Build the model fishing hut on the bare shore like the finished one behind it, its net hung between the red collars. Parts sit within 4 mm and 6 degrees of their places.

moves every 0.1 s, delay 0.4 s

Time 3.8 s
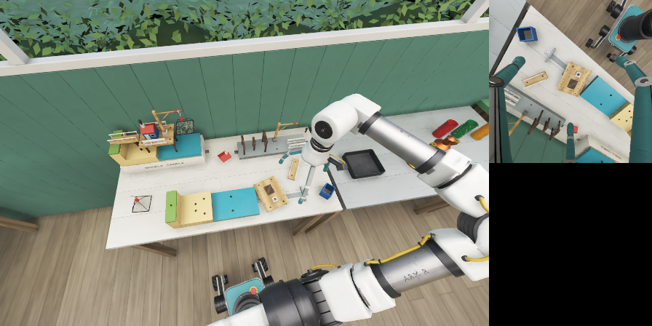C560 R549661325500600500405500469175t500404700i583548700m417548700e612591262

R499499499
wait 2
Re503498501
Re503494502
R499500498e503491502
Re503489503
Re503487503
Re503484503
Re503482504
Re504481504
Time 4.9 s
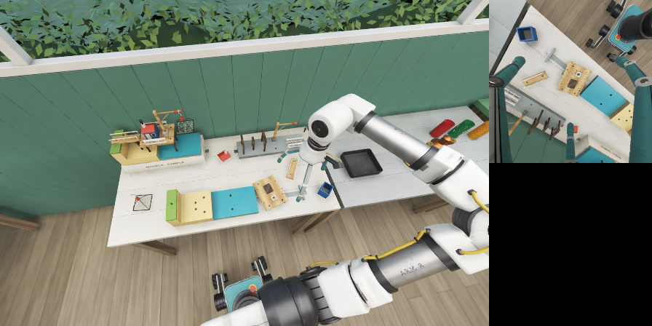C560 R548665329500600500405500469175t500404700i583548700m417548700e611592266

Re504480505
Re503479505
Re503479505
Re503480505
Re503481506
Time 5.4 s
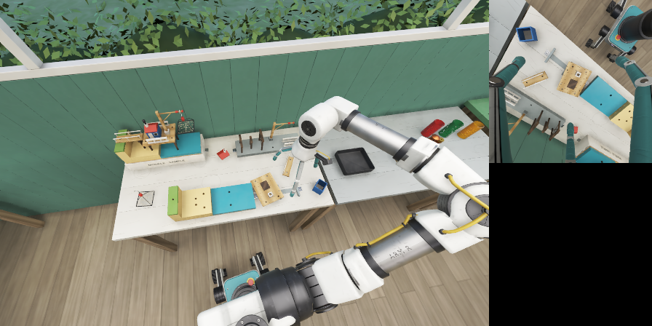C560 R545675338500600500405500469175t500404700i583548700m417548700e608594276

Re503481506
Re503481506
Re502481506
Re502482506
R500498498e502483507
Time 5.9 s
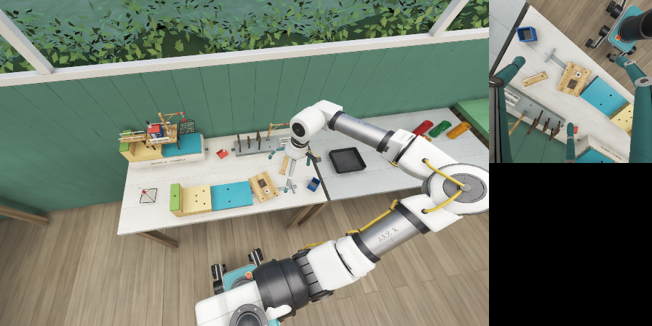C560 R542686346500600500405500469175t500404700i583548700m417548700e605595286

Re502482507
Re502484507
Re502488506
R499498499
Re503496503
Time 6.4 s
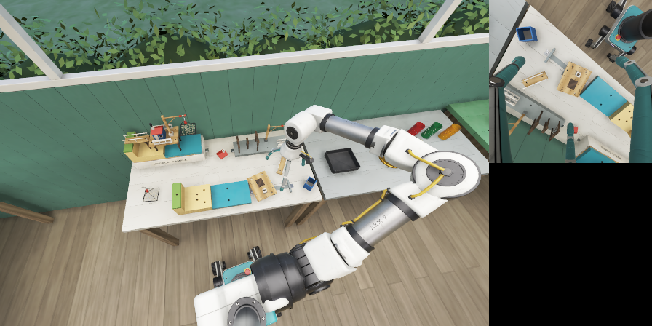C560 R541696351500600500405500469175t500404700i583548700m417548700e603597294

hold
hold
hold
hold
B500500501
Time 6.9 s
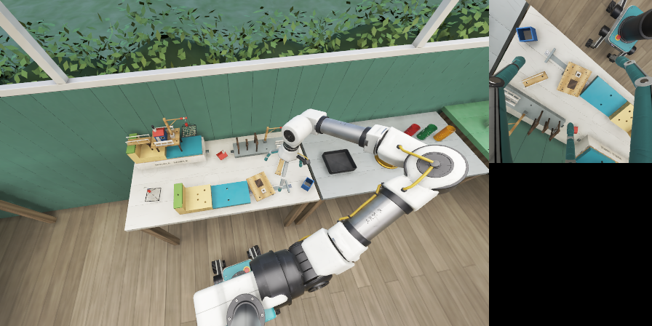C560 R540702353500600500405500469175t500404700i583548700m417548700e602599298

B502498508
B506495521
B511491537
B515487551
B518485562
B521483569
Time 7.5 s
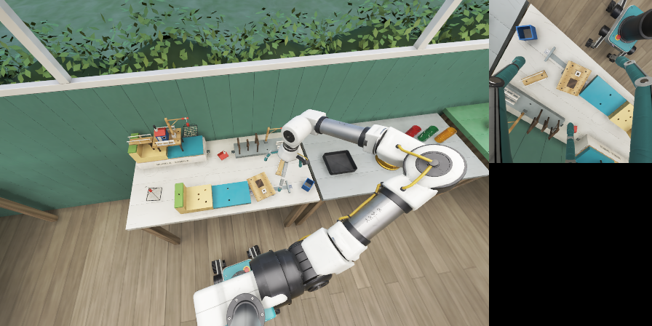C559 R540702354500600500405500469175t500404700i583548700m417548700e603599299

B522483572
B522483572
B521485569
B519486561
B515488550
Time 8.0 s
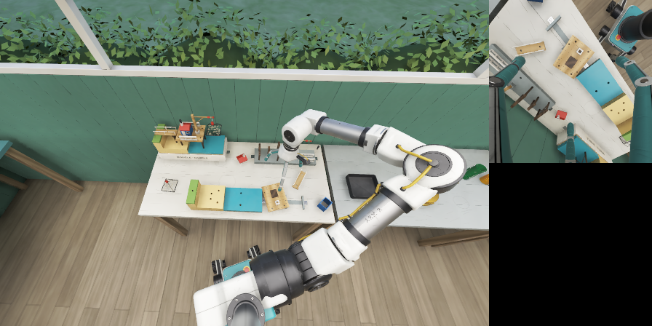C559 R540702354500600500405500469175t500404700i583548700m417548700e602599298

B511491537
B506495523
hold
hold
hold
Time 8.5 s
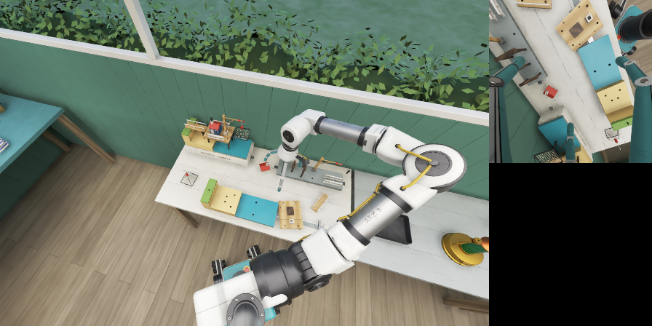C560 R539702353500600500405500469175t500404700i583548700m417548700e601598297

hold
hold
hold
hold
hold
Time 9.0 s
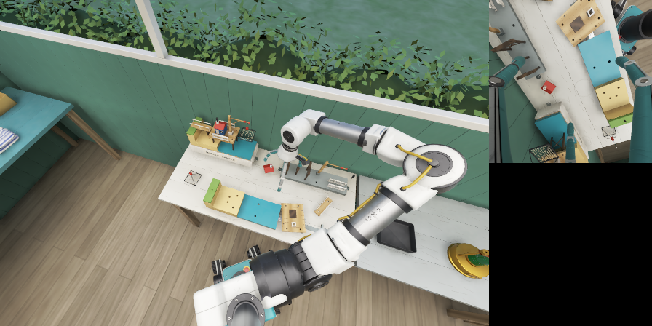C559 R539702353500600500405500469175t500404700i583548700m417548700e602598298

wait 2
R501498499
R504497500501499500500
R508496503501497500500
R513494505502496500500e510505491
R519492507503495500500e512505488
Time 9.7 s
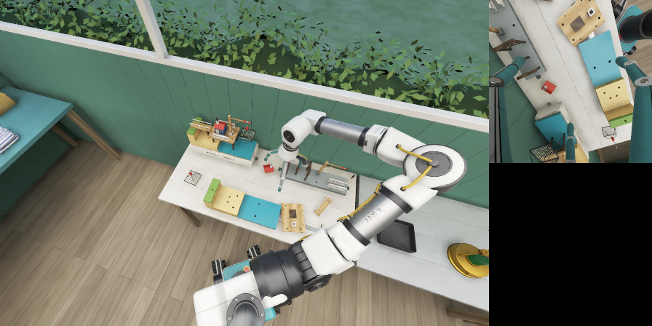C560 R540702354500600500405500469175t500404700i583548700m417548700e602599298

R524491508503493500500e515506485
R528490508503492500500e518509483
R533490509504490499500e519511481
R536490510504489499500e521513479
R540490509504487499500e523516477
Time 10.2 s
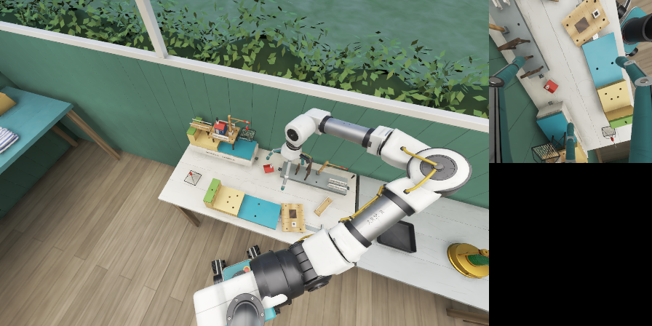C560 R545700356500600502406501465175t500404700i583548700m417548700e606600294

R543491508504486499500e524518476
R545493507504484499500e525521475
R547495506504483499500e525524475
R546498505503481499500
R546501504503479499500
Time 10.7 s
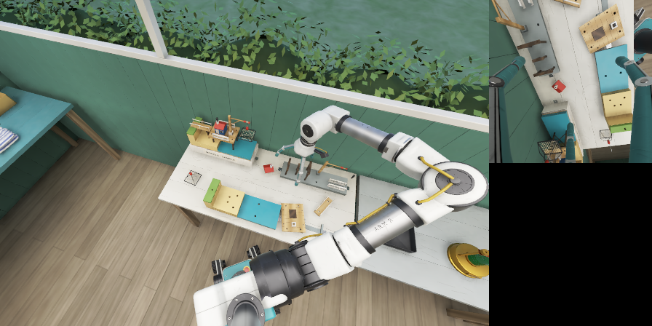C560 R559697360499600507412503452175t500404700i583548700m417548700e614605286

R544505503502477499500e523535482
R542508502502475499500e522538484
R538512501502474500500e520541487
R534515501502472500500e518542490
R529519502501470500500e515542495
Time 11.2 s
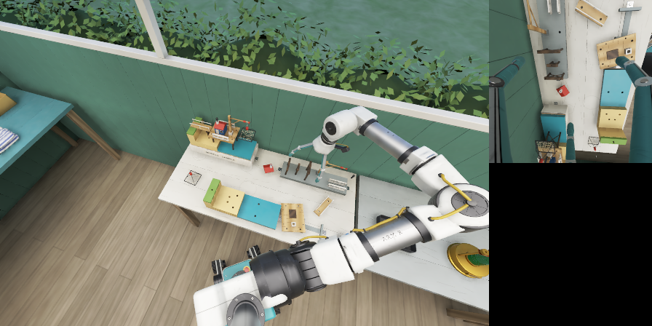C559 R577696363497599511427506431175t500404700i583548700m417548700e623615277

R524521503501469499500e512541500
R519522504501467499500e509541505
R514523505501466499500e507541508
R509522507501465499500e505539510
R505522509501464498500e502537515
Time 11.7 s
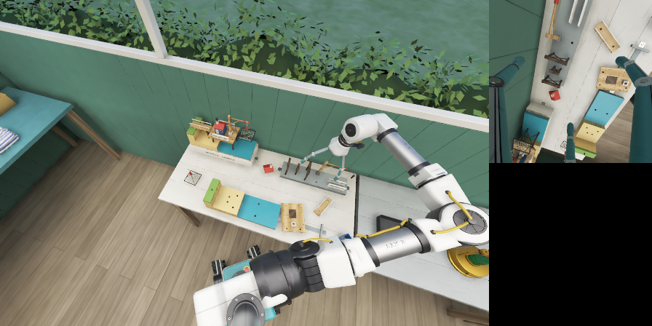C559 R591702365492599512457507410175t500404700i583548700m417548700e629631273

R501520511501463498500e499532519
R498518513501463498500e497527521
R496515513501463497500e496523522
R494512514502464497500e495519523
R493509515502465497500e493516524
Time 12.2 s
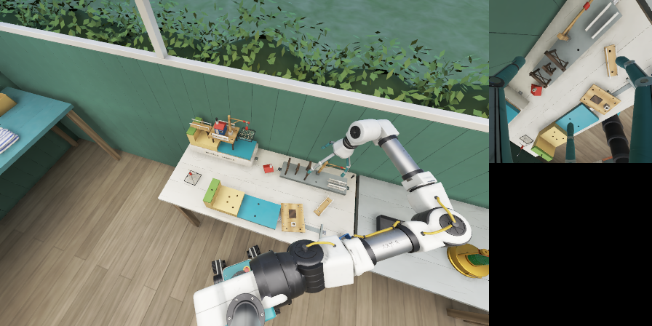C559 R596711367488599508503508400175t500404700i583548700m417548700e631646277

R493506515501466496500
R493503515501467496500
R493500514501469495500
R493497514501471496500
R494496513501474496500
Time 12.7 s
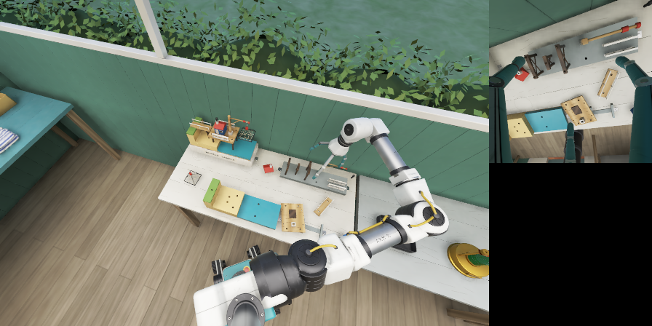C560 R595717373489599504551509414175t500404700i583548700m417548700e629653286

R495495512501476496500
R496494511501478496500
R497493509501481496500
R497492508500484496500
R498493506500487496500
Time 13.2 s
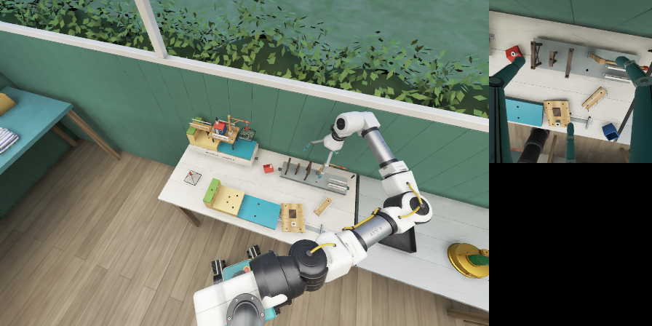C560 R593718379493600501581506442175t500404700i583548700m417548700e625657295

R498494505500489497500
R499495503500492498500
hold
R499497500
hold
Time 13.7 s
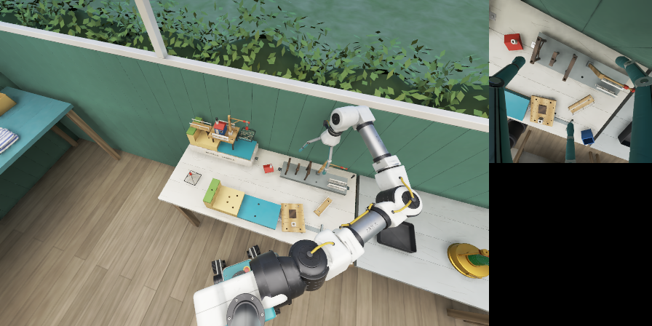C560 R593716382499600500593501463175t500404700i583548700m417548700e622658299

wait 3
R499498498
R498497497
hold
Re502491497
hold
hold
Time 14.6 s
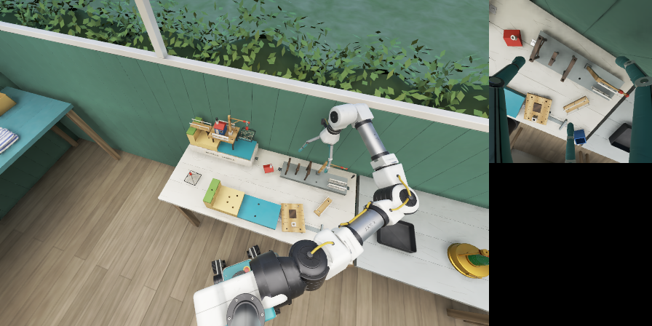C560 R593715383500600500595500468175t500404700i583548700m417548700e622658300

R499504498t500503500i497499500m503499500
R499512498t500509500i492496500m508496500
R499527498t500512500i490494500m510494500
R500539498t500511500i491494500m509494500
R500548498t500511500i491494500m509494500
R499550498t500511500i491495500m509495500
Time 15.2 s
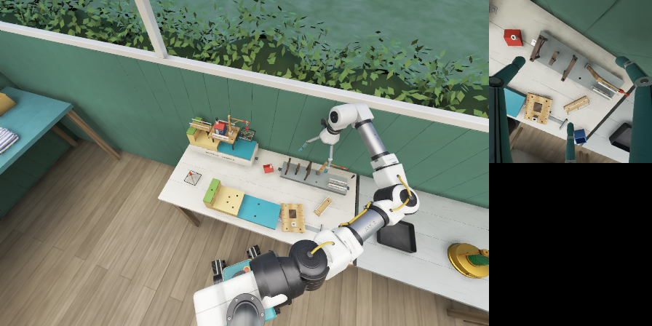C560 R592715383500600500595500468174t500406700i581547700m419547700e622658300

R499542498501500500500t500511500i490495500m509495500
R499530498t500511500i490495500m510495500
R499517498t500511500i491494500m510495500
Rt500511500i491494500m510494500
Rt500511500i490494500m510494500
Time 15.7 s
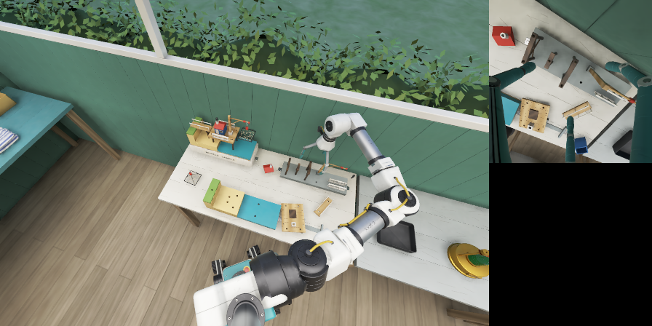C560 R593732383500600499595500468134t500427700i564537700m436537700e623661299

Rt500511500i490495500m510494500
Rt500511500i490494500m510494500
Rt500512500i490494500m510494500
Rt500512500i490494500m510494500
Rt500512500i489494500m510494500
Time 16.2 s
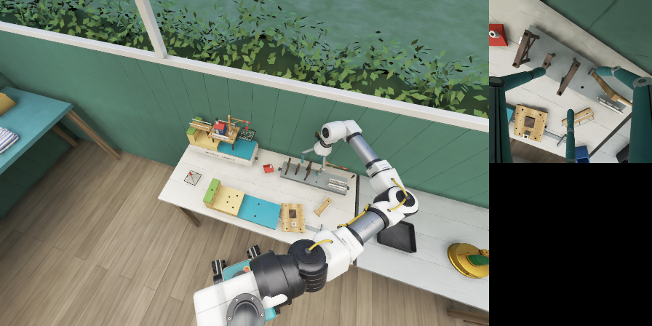C560 R593738383500600500595500468097t500446700i548528700m452528700e623661298

Rt500512500i489494500m511494500
R499501499500500499500t500513500i489494500m511494500
R498505499t500506500i491495500m509494500
R497511499t500504500m505497500
R497516499500500499500t500505499i496498499m504498499
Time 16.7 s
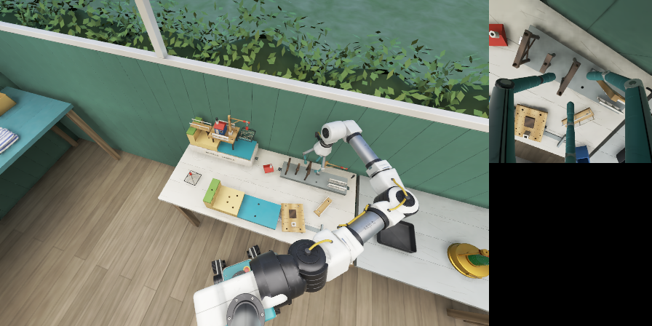C560 R593738383500600500595500468058t500466700i531518700m469518700e623661298

R498519498t500501500i499499500m501500500
R498517498
R499513498
hold
hold
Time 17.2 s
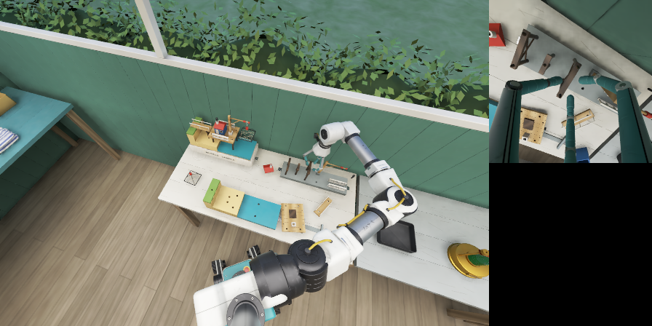C560 R592742383501600500595499468032t500478699i520512699m480512699e622662299

hold
hold
hold
Rt500506500i494497500m505497500
Rt500512500i490494500m510494500
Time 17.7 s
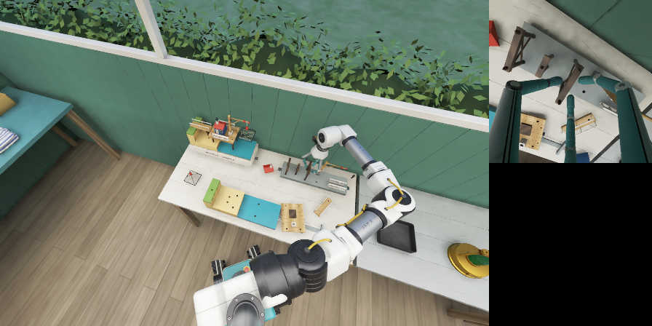C560 R592746383501600500595499468034t500476700i520512700m480512700e622663299

Rt500504499i495497499m505497499
Rt500508497i490494496m511494496
Rt500512496i486492494m514491494
Rm512492496
Rt500511497i494493498m505493498
Ri497492498
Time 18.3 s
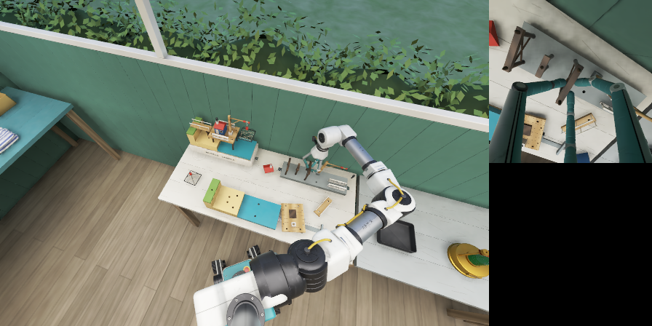C560 R592746383501600500595499468015t500485699i511507698m489507698e622663299

Rm503492498
Ri497491498
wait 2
R499492499i498491498m502492498
R499485499
R499476499
R498472498
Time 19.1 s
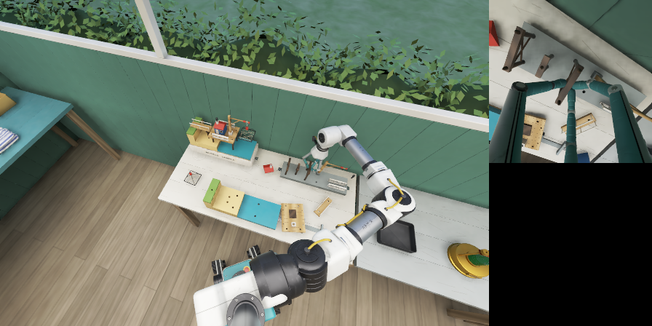C560 R592746383501600500595499468008t500486699i506506698m494506697e622663299

R494472492i499490498m501492498
R488474484
R477481468
R466487455
R458493446t500512496i500491498m500492499
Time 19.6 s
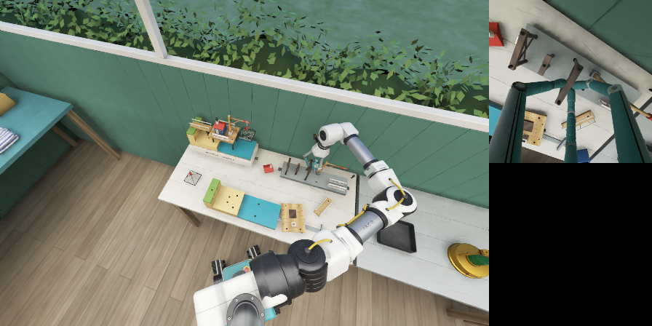C560 R592740383501600500595499468008t500485699i506505698m494505697e623662299

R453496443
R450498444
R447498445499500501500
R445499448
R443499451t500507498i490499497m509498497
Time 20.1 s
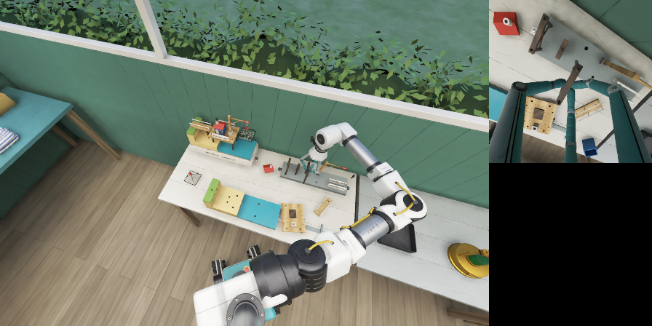C560 R581734369502600501595499468008t500485699i507504697m494505697e626657292

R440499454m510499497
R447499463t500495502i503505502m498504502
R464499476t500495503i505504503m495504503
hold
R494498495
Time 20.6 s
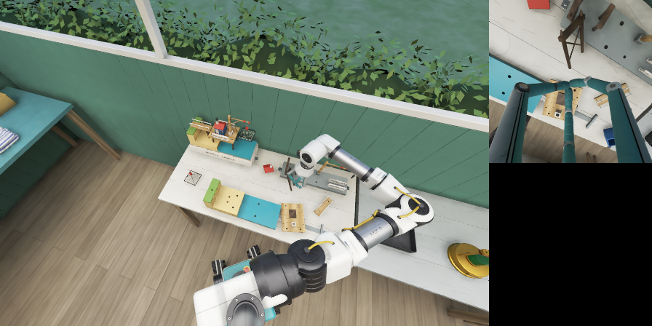C559 R560734349501600501595499468000t500493697i505501696m495501697e626658293

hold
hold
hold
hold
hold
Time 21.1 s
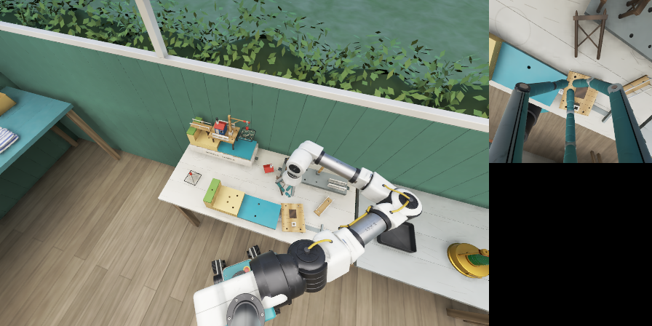C559 R549734342501600500595499468009t500489700i510505699m490506700e624661297

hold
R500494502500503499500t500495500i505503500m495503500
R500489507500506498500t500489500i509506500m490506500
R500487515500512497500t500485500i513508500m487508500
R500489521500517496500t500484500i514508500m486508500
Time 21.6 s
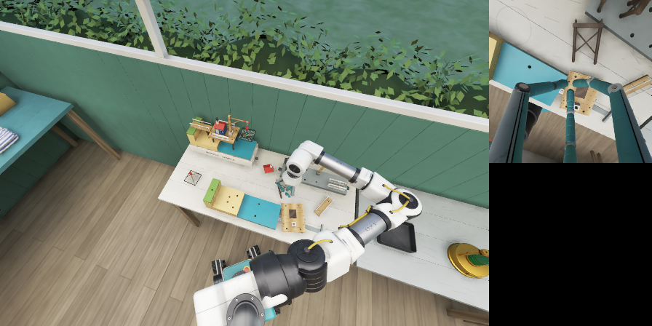C559 R549734342501600500595499468009t500489700i510505699m490506700e624661297

R501494526500521495500t500484500i515508500m486508500
R501497528500523494500t500484500i515509500m485508500
R501500528501523494500t500484500i515509500m485508500
R501502528501523494500t500484500i515509500m485509500
R502503528502523494500t500484500i515508500m485509500
